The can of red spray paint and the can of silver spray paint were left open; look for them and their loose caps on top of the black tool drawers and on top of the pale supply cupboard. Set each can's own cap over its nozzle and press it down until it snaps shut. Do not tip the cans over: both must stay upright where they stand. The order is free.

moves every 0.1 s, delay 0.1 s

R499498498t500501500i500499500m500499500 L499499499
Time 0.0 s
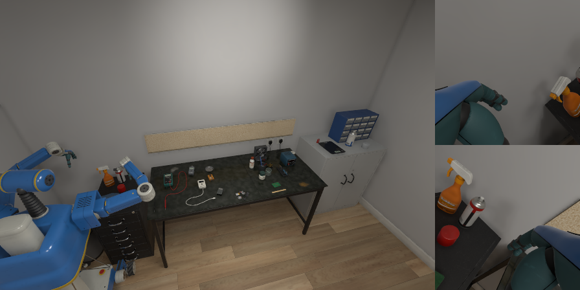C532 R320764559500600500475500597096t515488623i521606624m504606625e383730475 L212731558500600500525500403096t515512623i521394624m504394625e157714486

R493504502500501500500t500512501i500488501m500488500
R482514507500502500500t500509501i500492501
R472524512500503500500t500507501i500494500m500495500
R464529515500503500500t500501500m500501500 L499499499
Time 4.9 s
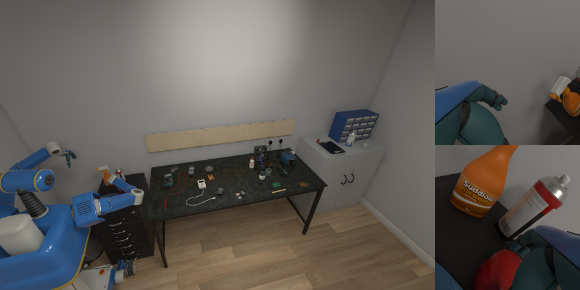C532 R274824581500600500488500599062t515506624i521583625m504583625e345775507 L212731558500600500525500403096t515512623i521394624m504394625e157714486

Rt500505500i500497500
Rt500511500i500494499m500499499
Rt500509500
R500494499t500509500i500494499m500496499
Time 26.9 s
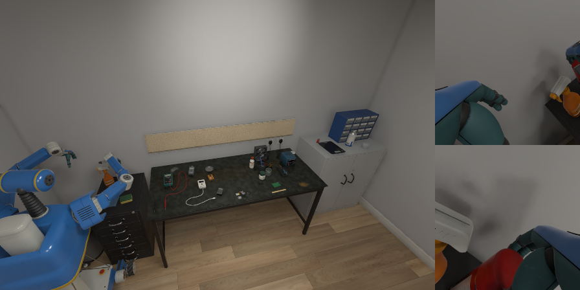C532 R264788609500600500488500599058t515510625i521582625m504582625e324755524 L212731558500600500525500403096t515512623i521394624m504394625e157714486

R500513498
R500517499
R500520499
R500520499
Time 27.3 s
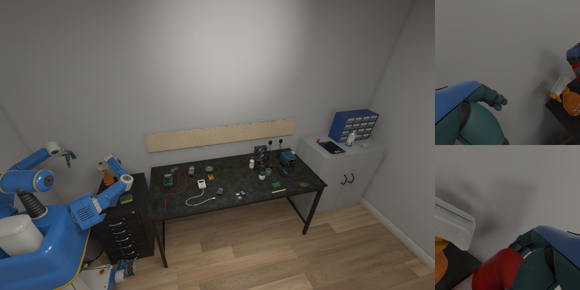C532 R264788609500600501489499599058t514510625i521582625m503582625e324756524 L212730558500600500525500403096t515512623i521394624m504394625e157714486

R500519499
R500513499
R500506499
R500499499
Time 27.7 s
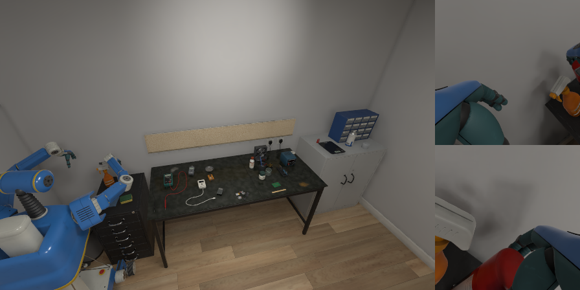C532 R264788609500600502489498599057t514510624i521582625m503582625e323756524 L212731557500600500525500403096t515512623i521394624m504394625e157714486

R500494499
R500492498
R500490498
hold
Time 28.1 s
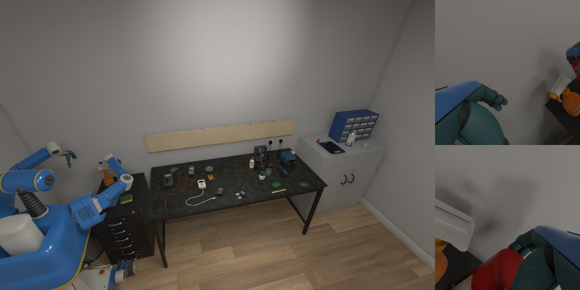C532 R264788609500600500489500599058t514509625i521582625m503582625e323755524 L212731559500600500525500403096t515512623i521394624m504394625e157714486

hold
hold
hold
R500501498t502532494i500479497m501489498
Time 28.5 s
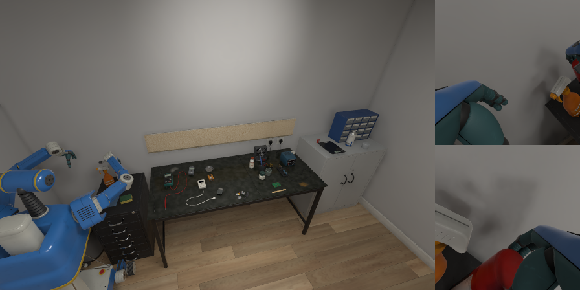C532 R264786609500600500488500599058t514509625i521582625m503582625e323754525 L212731559500600500525500403096t515512623i521394624m504394625e157714486

R500505498t501511499i500493499m500496499
Rt500499500i500501500m500501500
Rt500497500i499503500m500503500
Rt500496500i500505500m500505500
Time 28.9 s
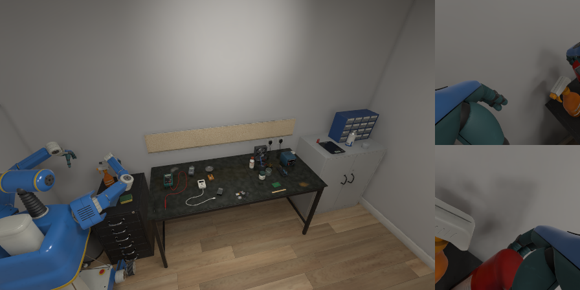C532 R264788609500600500488500599063t514506624i521584625m504583625e324755524 L212731558500600500525500403096t515512623i521394624m504394625e157714486

Rt501486499i500516500m500516500
Rt501487499i500511500m500512500
Rt501493500
Rt500501501
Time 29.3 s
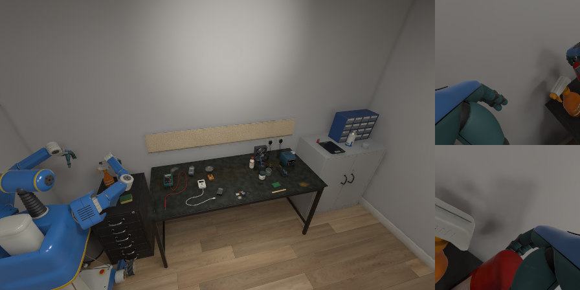C532 R264788609500600500488500599088t515493624i521596625m504596625e324755524 L212731558500600500525500403096t515512623i521394624m504394625e157714486

R499495499t500504501
R499480499t500503500
R500463499
R503449497
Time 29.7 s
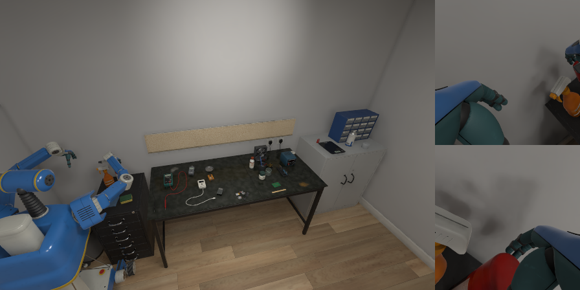C532 R264784609500600500489500599084t515497625i521596625m504597625e323754525 L212731558500600500525500403096t515512623i521394624m504394625e157714486

R507444494e503472504
R518448487500501500500
R529456481500502500500
R539465476500503500500
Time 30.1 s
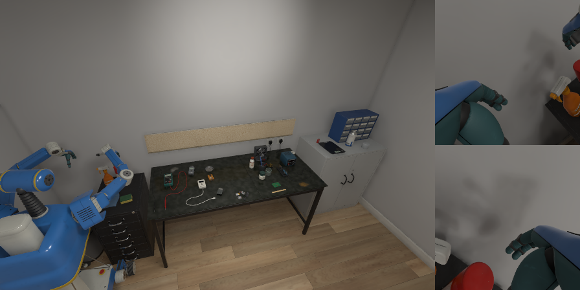C532 R270761605500600500490500599084t515497624i521596625m504597625e329743525 L211731558500600500525500403096t515512623i521394624m504394625e157714486

R543470473
R545471472500502500500
R544472472499502500500
R544472472499502500500
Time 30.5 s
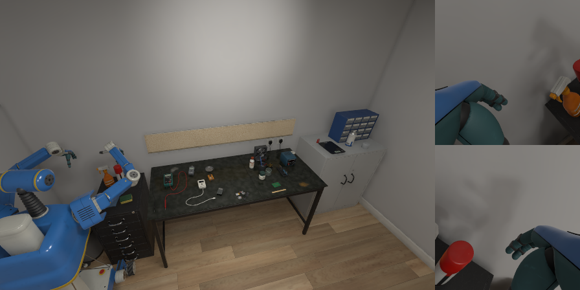C532 R285751595500600501492499600084t515497624i521596625m504597625e341741521 L212731558500600500525500403096t515512623i521394624m504394625e157714486

R543472472499502500500
R544472471500502499500
R544472471500502499500
R544472471500502500500
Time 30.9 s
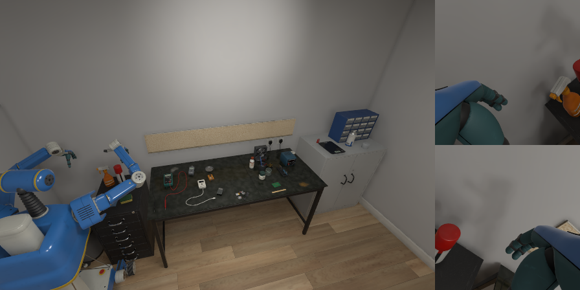C532 R303741584500600501495499600084t515497624i521596625m504597625e355737513 L212731558500600500525500403096t515512623i521394624m504394625e157714486

R544471472499502500500
R543472472499503500500e527481471
R542473473e525481470
R538475475500502500500e521484472
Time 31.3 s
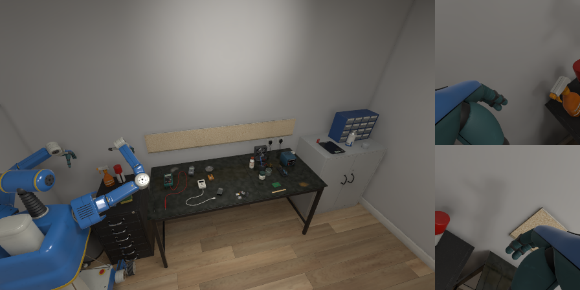C532 R321730573500600500498500600084t515497624i521596625m504597625e367731501 L212731558500600500525500403096t515512623i521394624m504394625e157714486

R531479479e515489478
R517487487500501499500
R506494495
hold
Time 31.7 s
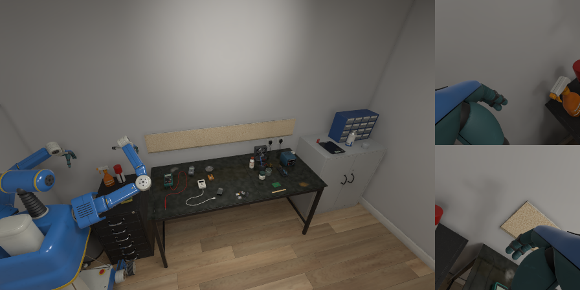C532 R331724566500600500500500600084t515497624i521596625m504597625e374726491 L212731558500600500525500403096t515512623i521394624m504394625e157714486

hold
hold
B499498500
B494494501
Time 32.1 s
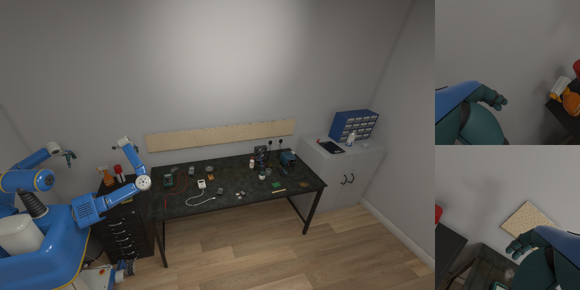C532 R331724567500600500500500600084t515497624i521596625m504597625e374726492 L212731558500600500525500403096t515512623i521394624m504394625e157714486

B488488502
B482481504
B476474505
B470468505
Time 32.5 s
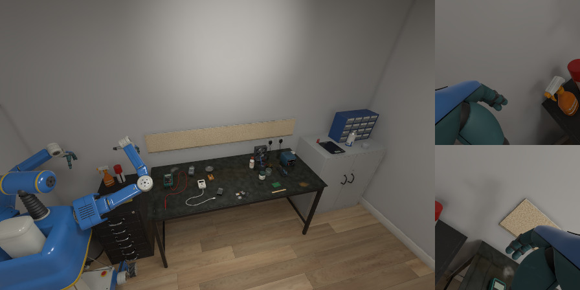C532 R336723563501600500499500600084t515497624i521596625m504597625e379726489 L217731554501600500526500403096t515512623i521394624m504394625e162714482

B465464506
B461459507
B458456508
B455453508
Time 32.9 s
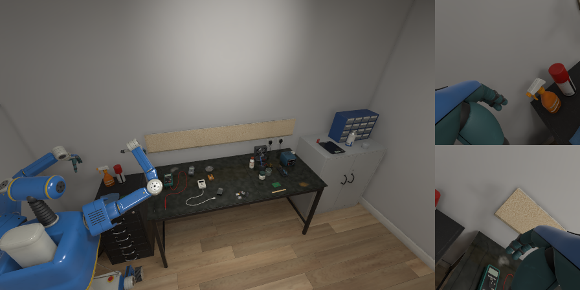C532 R356724553501600500497500600084t515497624i521596625m504597625e401726479 L237731541500600500528500404096t515512623i521394624m504394625e185714467

B453450508
B452449508
B451448509
B452449509
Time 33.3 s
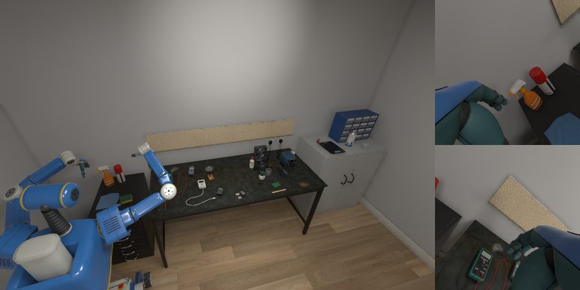C532 R380724541500600500495500600084t515497624i521596625m504597625e426726468 L261731526500600500530500405096t515512623i521394624m504394625e210714451

B453450509
B456454508
B458456507
B462460506
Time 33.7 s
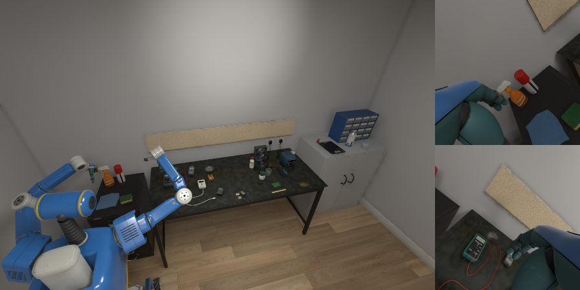C532 R402724530500600500492500600084t515497624i521596625m504597625e449726459 L283731513500600500533500405096t515512623i521394624m504394625e233714436

B466465506
B471470505
B477475504
B483482503
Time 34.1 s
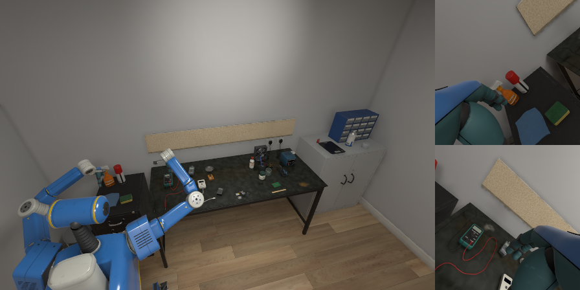C532 R416724523500600500491500600084t515497624i521596625m504597625e464726453 L298731504500600500534500406096t515512623i521394624m504394625e249714427

B489489502
B495495501
B499497500
B500496500
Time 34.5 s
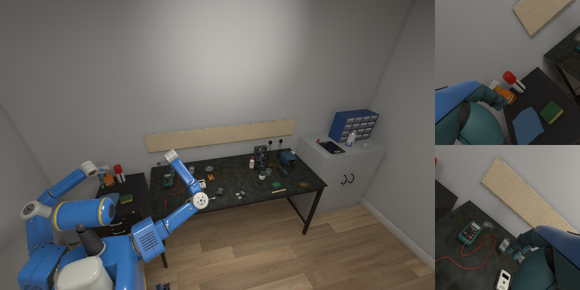C532 R419724522500600500490500600084t515497624i521596625m504597625e468726452 L301731502500600500534500406096t515512623i521394624m504394625e253714424

B500493500
B499489500
B498485500
B497481500
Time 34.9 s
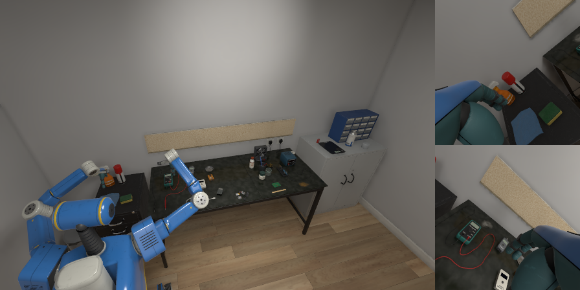C532 R423724523501600500490500600084t515497624i521596625m504597625e473726453 L304731503501600500534500406096t515512623i521394624m504394625e257714426

B497479500
B497476500
B497473500
B497470500
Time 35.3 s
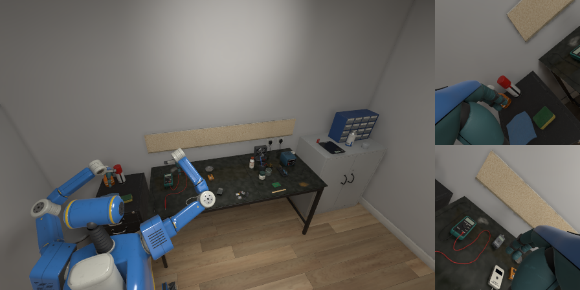C532 R433724526501600500490500600084t515497624i521596625m504597625e483726455 L315731506500600500534500406096t515512623i521394624m504394625e267714428

B496467500
B495463499
B495460499
B495458500
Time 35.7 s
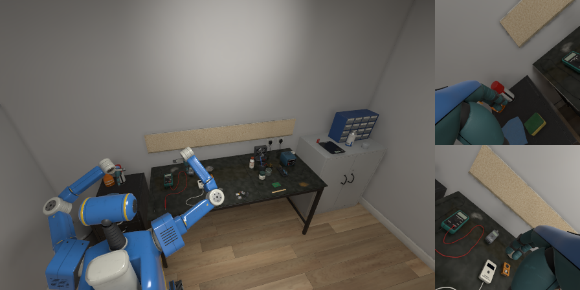C532 R446724529501600500490500600084t515497624i521596625m504597625e494726458 L328731509501600500534500406096t515512623i521394624m504394625e278714431

B495455500
B494452499
B494449499
B494447500
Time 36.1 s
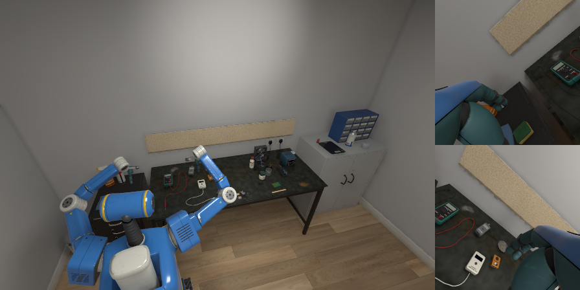C532 R468724534501600500491500600084t515497624i521596625m504597625e518726463 L350731514500600500534500406096t515512623i521394624m504394625e303714437

B493445500
B493442499
B493440499
B493438500
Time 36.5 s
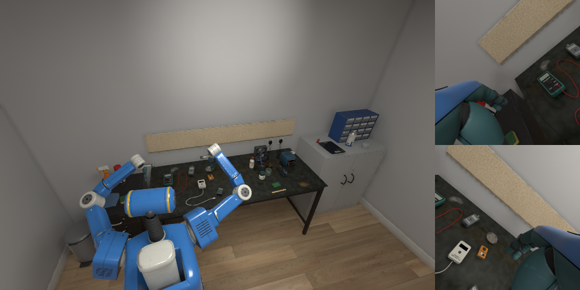C532 R490724539501600500491500600084t515497624i521596625m504597625e536726467 L371731519500600500534500406096t515512623i521394624m504394625e321714441

B492436500
B492434499
B492434499
B491431499
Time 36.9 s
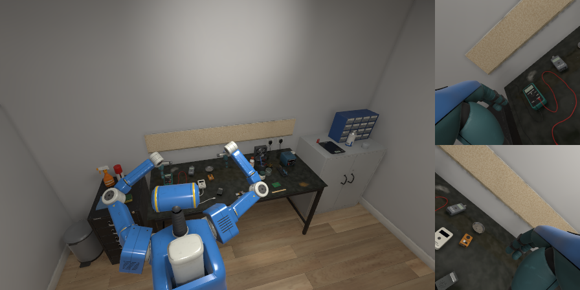C532 R521724546500600500491500600084t515497624i521596625m504597625e570726475 L403731527500600500534500406096t515512623i521394624m504394625e355714450

B491430500
B491429500
B492428499
B491425499
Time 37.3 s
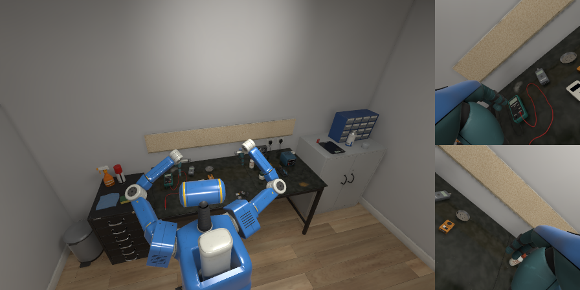C532 R551724553500600500491500600084t515497624i521596625m504597625e600726482 L433731534500600500534500406096t515512623i521394624m504394625e385714457

B491424499
B491425499
B491424499
B490424500
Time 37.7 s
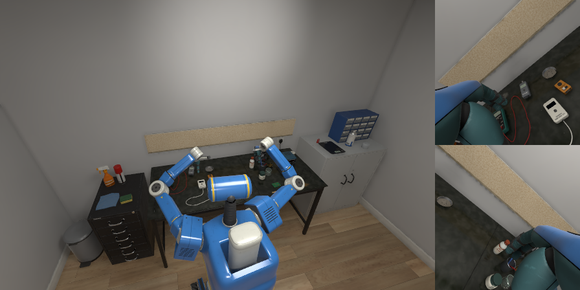C532 R580724559500600500491500600084t515497624i521596625m504597625e625726487 L462731540500600500533500406096t515512623i521394624m504394625e409714463

B490424500
B491423499
B491423499
B491424499
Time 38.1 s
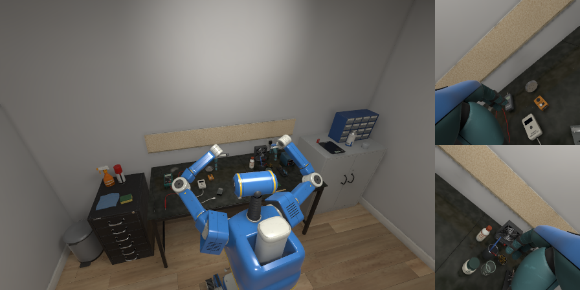C532 R617724567500600500491500600084t515497624i521596625m504597625e665726496 L498731549500600500533500406096t515512623i521394624m504394625e450714472

B490423499
B491423499
B491424500
B491424500
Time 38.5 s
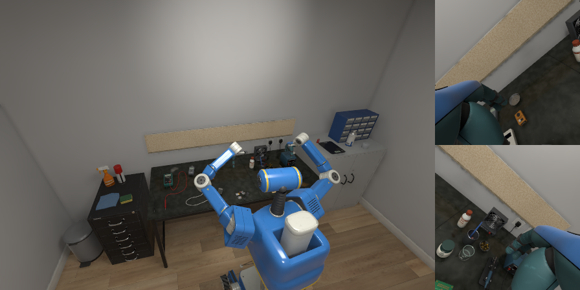C532 R646724574500600500492500600084t515497624i521596625m504597625e690726501 L527731555500600500533500406096t515512623i521394624m504394625e474714478

B491426499
R499498498 B491427499
B491428499
B491428499
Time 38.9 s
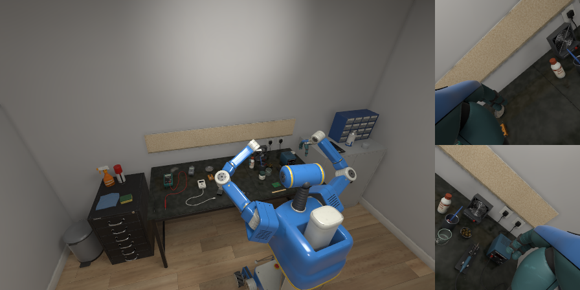C532 R677724581500600500492500600084t515497624i521596625m504597625e721726508 L559731563500600500533500406096t515512623i521394624m504394625e506714485

B492431499
B492432500
B492434500
B492435499
